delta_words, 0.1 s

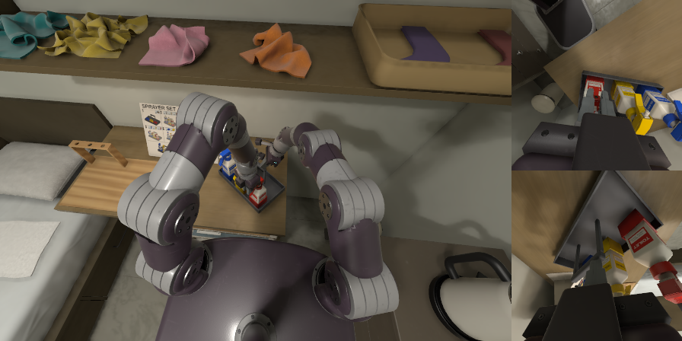R 38 758 530, -40 92 4, -2 3 -100, 0. L -32 708 377, -1 100 0, -69 0 73, 13. Base. Camera 921, 0 83 55, 100 0 0

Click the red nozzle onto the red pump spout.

R down 10 near 1 tipaway 0 open 1 L right 3 down 2 away 3 close 13 B500500500
